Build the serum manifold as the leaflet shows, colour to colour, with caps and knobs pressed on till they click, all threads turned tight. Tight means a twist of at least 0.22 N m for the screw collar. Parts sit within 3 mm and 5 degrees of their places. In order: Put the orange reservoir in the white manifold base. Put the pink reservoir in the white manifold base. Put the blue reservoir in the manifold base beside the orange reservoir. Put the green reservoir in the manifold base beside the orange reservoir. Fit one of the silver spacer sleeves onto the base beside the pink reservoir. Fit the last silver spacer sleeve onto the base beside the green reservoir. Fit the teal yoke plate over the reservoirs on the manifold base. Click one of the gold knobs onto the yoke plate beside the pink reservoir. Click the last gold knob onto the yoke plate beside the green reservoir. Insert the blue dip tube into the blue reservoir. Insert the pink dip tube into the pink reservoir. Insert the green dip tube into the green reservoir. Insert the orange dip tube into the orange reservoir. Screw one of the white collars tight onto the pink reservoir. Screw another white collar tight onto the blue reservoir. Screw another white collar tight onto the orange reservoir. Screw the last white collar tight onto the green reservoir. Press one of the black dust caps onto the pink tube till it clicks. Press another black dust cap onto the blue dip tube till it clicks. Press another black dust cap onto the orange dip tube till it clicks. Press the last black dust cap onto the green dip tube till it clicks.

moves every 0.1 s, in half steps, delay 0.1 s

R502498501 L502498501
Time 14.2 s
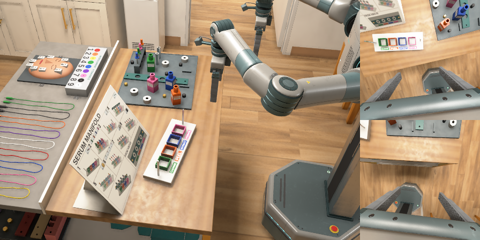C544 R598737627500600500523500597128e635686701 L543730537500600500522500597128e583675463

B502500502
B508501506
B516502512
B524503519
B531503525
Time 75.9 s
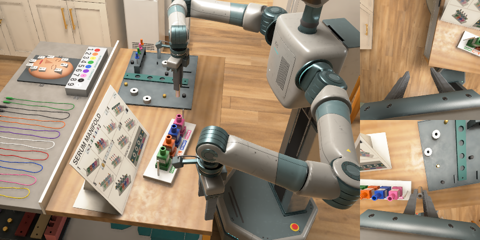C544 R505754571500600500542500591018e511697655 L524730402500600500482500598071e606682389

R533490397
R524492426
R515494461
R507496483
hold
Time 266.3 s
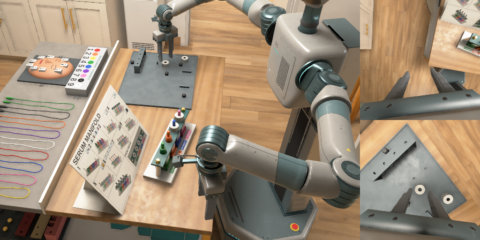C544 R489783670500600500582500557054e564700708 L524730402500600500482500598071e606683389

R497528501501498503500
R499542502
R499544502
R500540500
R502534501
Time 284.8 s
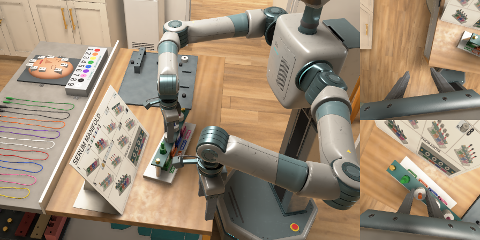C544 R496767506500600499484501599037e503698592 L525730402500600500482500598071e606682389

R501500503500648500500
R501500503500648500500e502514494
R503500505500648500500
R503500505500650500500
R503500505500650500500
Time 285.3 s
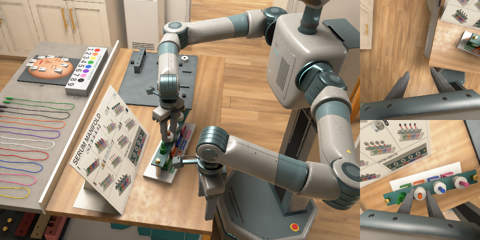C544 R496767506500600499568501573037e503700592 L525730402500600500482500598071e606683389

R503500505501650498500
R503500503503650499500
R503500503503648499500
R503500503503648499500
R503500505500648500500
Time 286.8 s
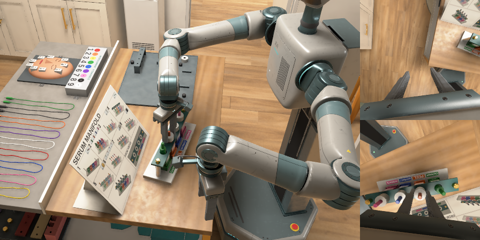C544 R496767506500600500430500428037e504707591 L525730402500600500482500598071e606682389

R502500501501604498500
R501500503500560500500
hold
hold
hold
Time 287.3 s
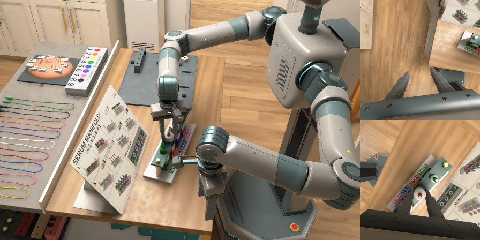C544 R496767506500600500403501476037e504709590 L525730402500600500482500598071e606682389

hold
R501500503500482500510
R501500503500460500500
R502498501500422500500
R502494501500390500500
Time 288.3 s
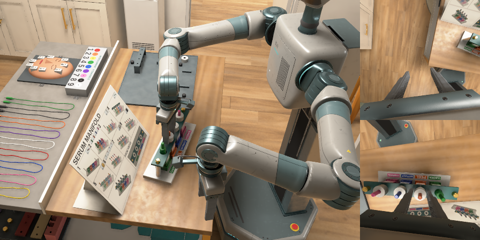C544 R496767506500600501469501405047e504706590 L525730402500600500482500598071e606682389

R501498503500352500500
R501498503500352500500
R501498503500350500500
R501498503500350500500
R501498503498350499500
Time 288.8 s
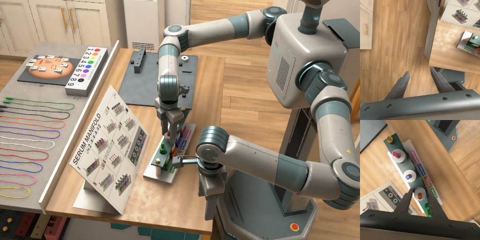C544 R496767506500600501565501424047e504703591 L525730402500600500482500598071e606682389

R501498503498352499500
R501498503498352499500
R501498503500352500500
R501498503500352500500
R501496503500352500500
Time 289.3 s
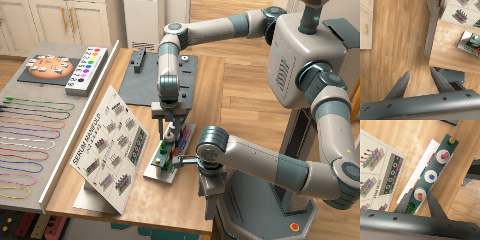C544 R496767506500600500599500515047e503701591 L525730402500600500482500598071e606682389

R501496503500350500500
R503498503500350500500
R503498503500350500500
R503498503498352499500
R501498503498352499500
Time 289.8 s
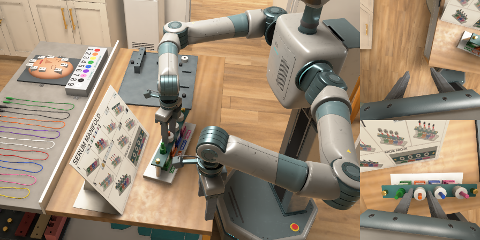C544 R496767506500600500548500588047e503699592 L525730402500600500482500598071e606682389

R501498503500352500500
R501498503500350500500
R504498501500350500500
R503498503500350500500
R503498503500352500500
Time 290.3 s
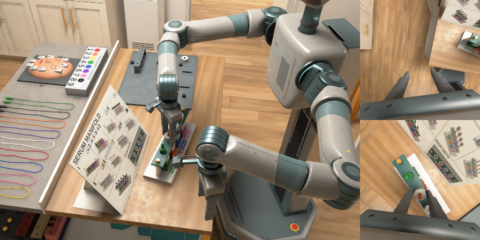C544 R496767506501600500442501581047e503698592 L525730402500600500482500598071e606682389

R501498503500360500500
R501498503500396500500
hold
hold
hold
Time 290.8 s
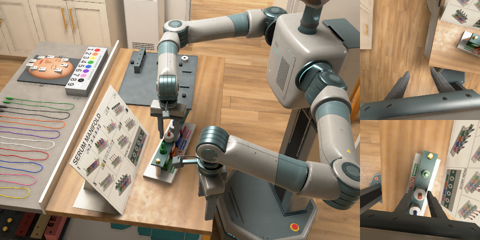C544 R496767506501600500402501520047e503698591 L525730402500600500482500598071e606682389

hold
hold
R501498503500516500460
R501498503500540500460
R501500503500578500463
R503500503500610500500
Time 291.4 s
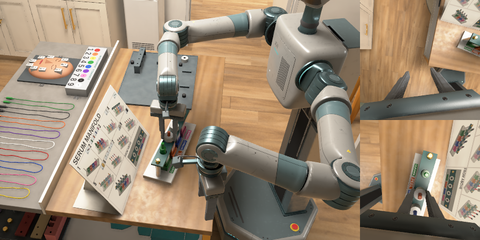C544 R496767506501600500403501525037e503698591 L525730402500600500482500598071e606682389

R503500503500632500500
R503500503500642500500
R503502503500648500500
R501502503500648500500
R501502503500650500500
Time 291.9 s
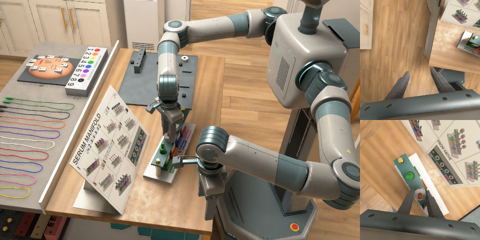C544 R496767506501600499455501589037e503698592 L525730402500600500482500598071e606682389

R501502503500650500500
R501500503500650500500
R501500503500648500500
R501500504500648500500
R503500505500650500500e502516494
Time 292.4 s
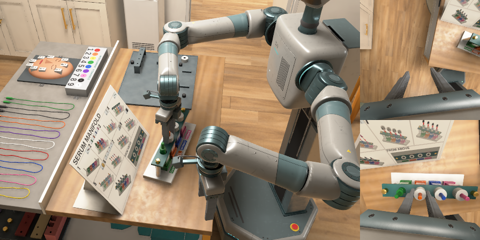C544 R496768506500600499544501590037e503700592 L525730402500600500482500598071e606682389

R503500505500650500500
R503500505502650501500
R503500505503648499500
R503502503501648498500
R503502503501650498500
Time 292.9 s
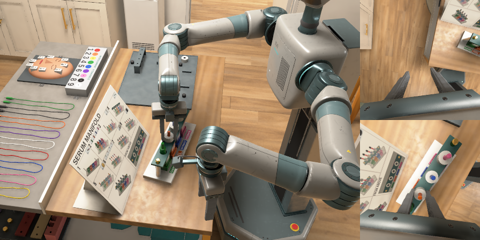C544 R496768506499600500600501500037e503702592 L525730402500600500482500598071e606682389

R503502503500650500500
R503502503500650500500
R503502503500650500500
R503502503501648498500
R503502503501648498500
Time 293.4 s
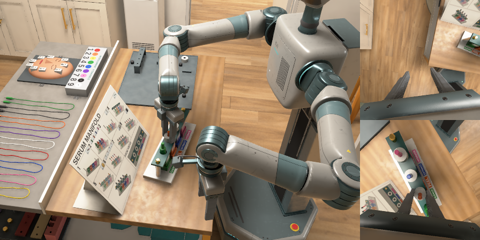C544 R496768506499600500552501415037e504704591 L525730402500600500482500598071e606682389

R503502503501648498500
R503502503500650500500
R503502503500650500500
R503500503500650500500
R503502503501650498500
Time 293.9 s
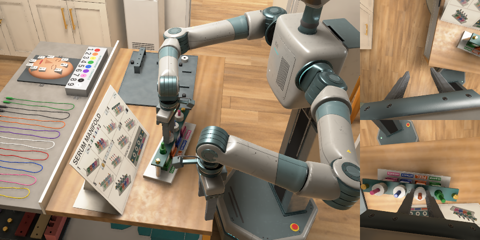C544 R496768506500600500455500411037e504706591 L525730402500600500482500598071e606682389

R503502503501642498500
R503500503501604498500
hold
R503500503
hold
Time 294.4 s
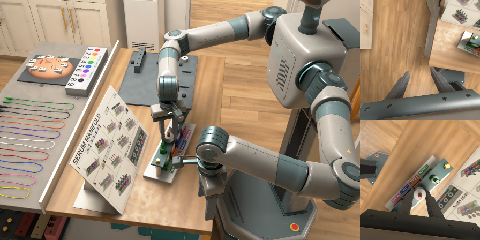C544 R496768506500600500404500473037e504709591 L525730402500600500482500598071e606682389

hold
hold
R503500503502484501510
R503500503502462501500
R503498503500422500500
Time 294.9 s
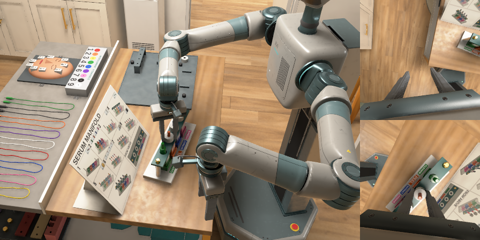C544 R496768506500600500404500473047e504709591 L525730402500600500482500598071e606682389

R501496503500390500500
R501496503500366500500
R501496503500356500500
R502496501500352500500
R501496503500352500500
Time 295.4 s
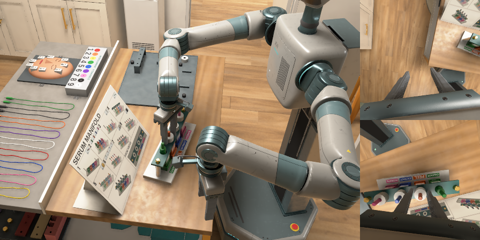C544 R496768506500600501451501413047e504707591 L525730402500600500482500598071e606682389

R501498503500352500500
R501498503498352499500
R501498503498352499500
R501498503500352500500
R501498503500350500500
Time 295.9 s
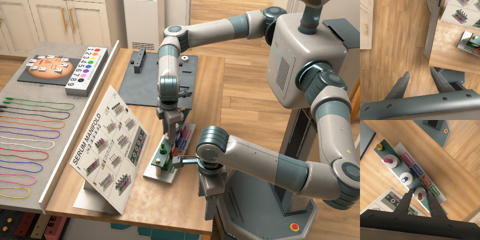C544 R496768506500600500548501412047e504704591 L525730402500600500482500598071e606682389

R501498503500350500500
R502498501500350500500
R501498503500352500500
R501498503500352500500
R501498503500352500500
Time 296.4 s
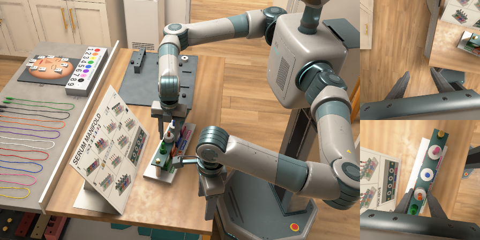C544 R496768506499600500600501495047e503701591 L525730402500600500482500598071e606682389

R501498503500352500500
R501498503500350500500
R503498503500350500500
R503498503500350500500
R503498503501352498500
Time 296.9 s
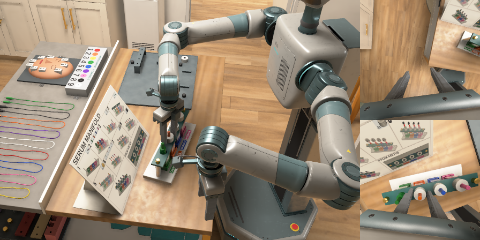C544 R496768506499600500556501583047e503700592 L525730402500600500482500598071e606682389

R501498503501352498500
R502498501500352500500
R502498501500350500500
R503498503500350500500
R503496503500350500500
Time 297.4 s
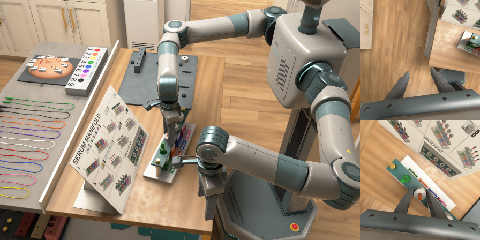C544 R496768506500600500459500591047e503699592 L524730402500600500482500598071e606682389

R501498503500352500500
R501498503500360500500
R501498503500396500500
hold
hold
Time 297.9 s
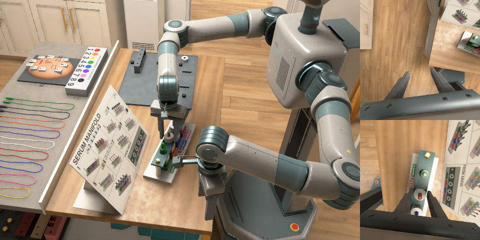C544 R496768506501600500403500524047e503698591 L525730402500600500482500598071e606682389

hold
hold
hold
R501498503500518500484
R501498503500538500500
R501500503500576500500
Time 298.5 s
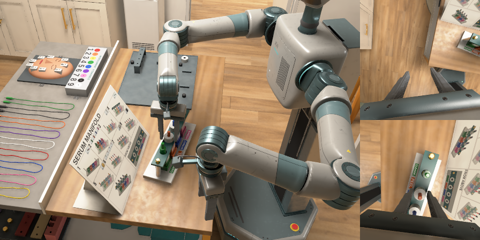C544 R496768506501600500402500519047e503698591 L525730402500600500482500598071e606682389

R503500503500606500500
R503500503500630500500
R503502503500640500493
R501502503500644500504
R501502503500644500500
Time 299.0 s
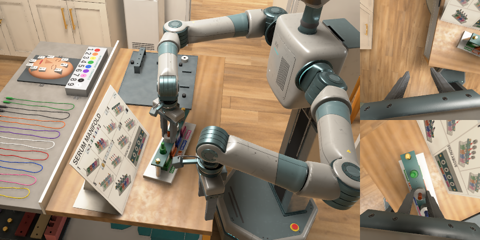C544 R496768506501600500437500577036e503698591 L525730402500600500482500598071e606682389

R501502503500644500500e501514496
R501502503500644500500
R501502503500644500500
R501500504500646500500
R501500504500646500500
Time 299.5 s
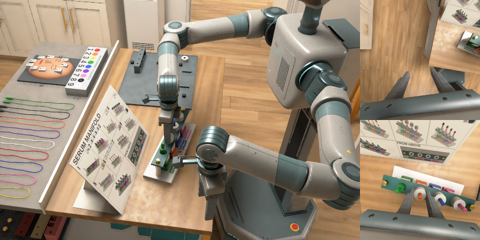C544 R496768506500600499530501596036e503700592 L525730402500600500482500598071e606683389

R503502505500646500500
R503502505502644501500
R503502505502644501500
R503500505503644499500
R503500503501642498500e503516490
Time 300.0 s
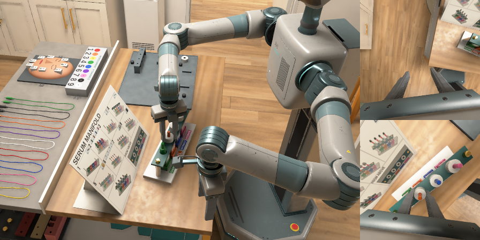C544 R496768506499600499593501537036e503701592 L525730402500600500482500598071e606683389

R503500503500624500500
R503500503500604500500
R503500503500588500500
R503500503500578500500
R503500503500556500500
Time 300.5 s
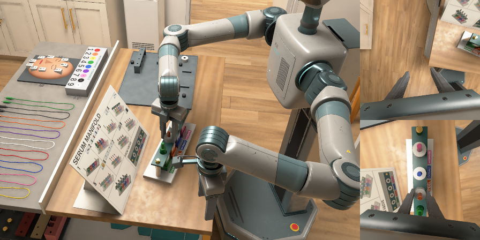C544 R496768506499600500586501448036e503703591 L524730402500600500482500598071e606682389

hold
R501500503
hold
hold
hold
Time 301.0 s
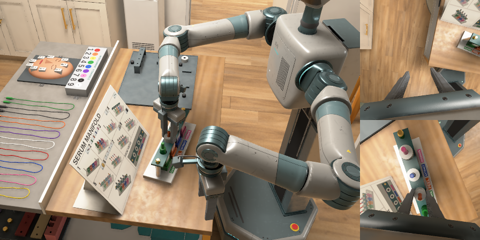C544 R496768506499600500571501430037e504704591 L525730402500600500482500598071e606683389

R501500503500502500513
hold
hold
hold
R501486503
R501466503
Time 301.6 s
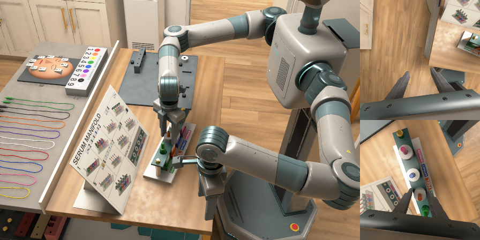C544 R496769506499600500571501429050e504704591 L524730402500600500482500598071e606683389

R502438513
R505408531500498500500
R507402561500496500500
R512414594500492500500
R514438620501490498500
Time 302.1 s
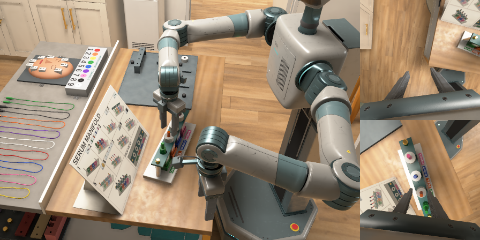C544 R496757510499600500571501430050e503697595 L524730402500600500482500598071e606682389

R516462638501488498500
R516480644501486498500
R518492647501486498500
R518502647503486499504
R519508649503486499500
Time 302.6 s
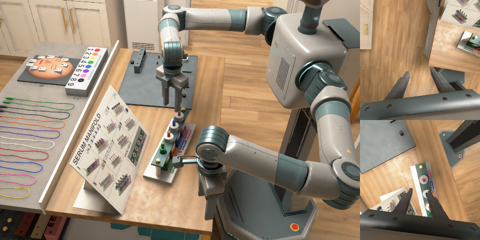C544 R498749532499600500576500435050e502694619 L524730402500600500482500598071e606683389

R519514649503486499500
R517518648501488498500
R518520647501488498500
R518522647501488498500
R518524645500486500500
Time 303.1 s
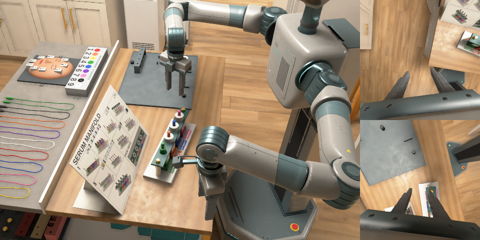C544 R502752564499600500582500443054e508697648 L525730402500600500482500598071e606683389

R518528645502486501500
R516530644502488501500
R516530644503488499500
R516532644501488498500
R516532644501488498500
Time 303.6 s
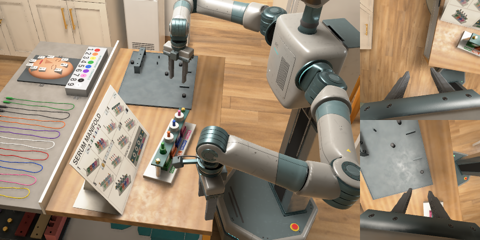C544 R505757589499600500587501450054e523700675 L525730402500600500482500598071e606683389

R519534643500488500500e611502612
R517534642500488500500e614494602
R517536642500488500500
R517536642500488500500
R517538642502486501500
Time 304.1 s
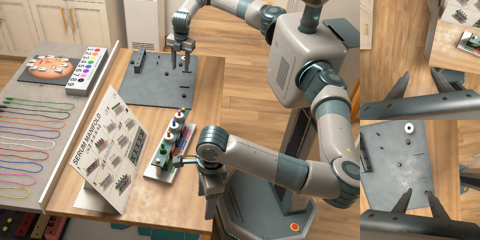C544 R508763617500600500591500457054e545700697 L525730402500600500482500598071e606682389

R517538642502486501500
R518540640502488501500
R516540640502488501500
R518540640500488500500
R518540640500488500500
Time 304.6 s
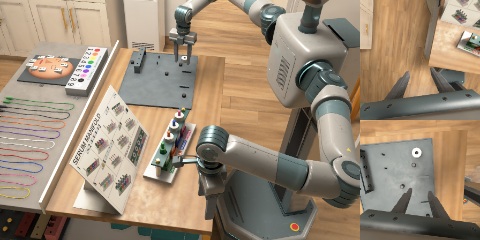C544 R511772648500600500594500466054e569698710 L525730402500600500482500598071e606682389

R516540638500488500500
R516540633502488501500
R514534614502490501500
R511526588502492501500
R507516557
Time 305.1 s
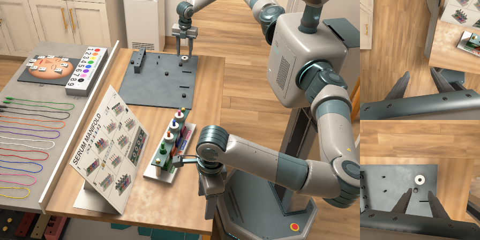C544 R515781674500600500597500474054e586693716 L525730402500600500482500598071e606682389

hold
hold
hold
hold
hold
hold
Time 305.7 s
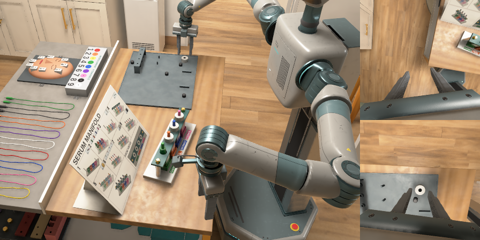C544 R515783681500600500597500476054e589692716 L524730402500600500482500598071e606682389

hold
R503498497
hold
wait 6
R501514503500498500500
R501528503
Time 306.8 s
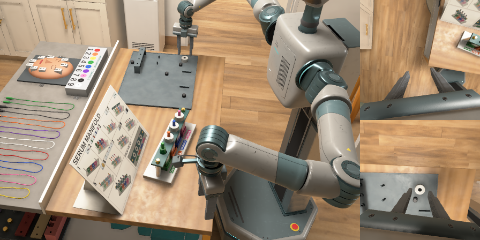C544 R515783681500600500597500476054e589692716 L524730402500600500482500598071e606682389

R501542503499498502500
R501544503499498502500
R501540503
R502534501
hold
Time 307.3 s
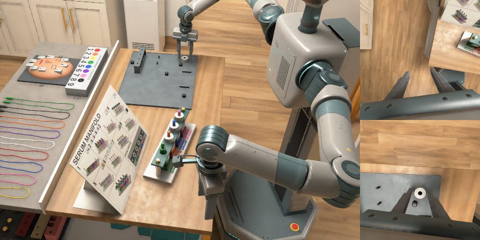C544 R515791682500600500597500478054e588693716 L524730402500600500482500598071e606682389

R503510499500500500460
R502502501500500500460
R502498501500500500460
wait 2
R502476494
R501450484500498500500
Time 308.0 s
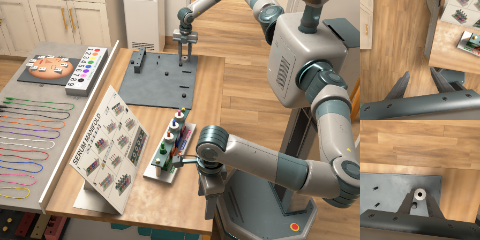C544 R515793682500600500598500478037e587694716 L524730402500600500482500598071e606682389

R495422456500492500500
R492408426500486500500
R489408398500480500500
R487416378500476500500
R486428367500474500500
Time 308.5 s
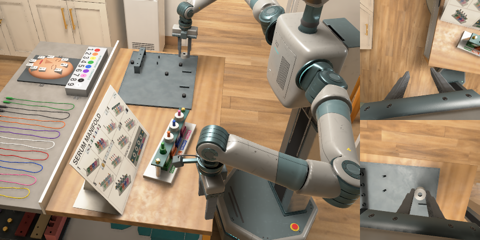C544 R514779672499600500599501484037e585693715 L525730402500600500482500598071e606682389

R486438361498474499500e397524467
R486446357498474499500e386520457
R486452357500472500500e378516448
R484458354500472500500e371516437
R485462352500472500500e367516425
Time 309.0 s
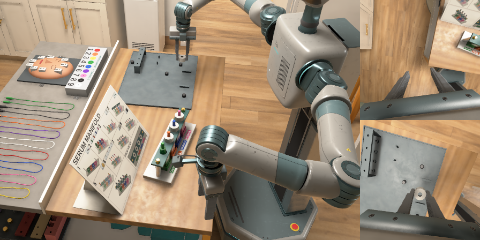C544 R510767645499600500600501501037e566698709 L524730402500600500482500598071e606683389

R485466350498472499500e365512412
R484468350500472500500e365508404
R484470350498472499500
R484474350500472500500
R485476350498472499500
